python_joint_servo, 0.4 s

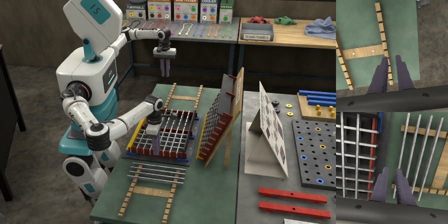R joints 91 55 -91 118 -90 89 67, 402 -227 95, 1 0 -100, -8 -100 0, 17. L joints 93 87 -80 116 96 -102 116, 350 421 162, 0 0 -100, -100 7 0, 18. Torso joints 369. Base. Camera 643 -1403 1082, -13 83 -54, 99 14 -2
right.servo_j([1.588, 0.964, -1.587, 2.053, -1.569, 1.559, 1.165])
right.gripper.move(0.017)
left.servo_j([1.618, 1.519, -1.391, 2.031, 1.674, -1.772, 2.019])
left.gripper.move(0.018)
torso.move(0.369)
base.move(0.000, 0.000, 0.000)

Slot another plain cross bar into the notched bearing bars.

right.servo_j([1.541, 1.227, -1.585, 2.048, -1.605, 1.538, 0.898])
left.servo_j([1.618, 1.518, -1.391, 2.031, 1.672, -1.772, 2.020])
